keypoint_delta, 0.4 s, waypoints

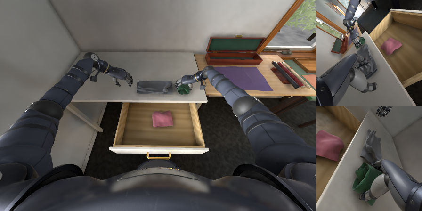R 195 613 553, -2 99 15, -97 -5 24, 88, tips 15 -3 124, 21 100 125, 4 100 125, -12 101 122, -28 100 104. L -225 516 498, 4 99 13, -100 4 1, 56, tips 15 -11 125, 21 -82 126, 4 -82 125, -13 -83 121, -28 -85 109. Base. Head 0 57. Camera 1437, 0 84 54, 100 0 0

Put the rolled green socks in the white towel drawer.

R497500501462499510539503491t500522500i500481500m500480500r500480500l501484504 L500500500495500500504500500t500500500m500500500r500501500l500501501 B500500500
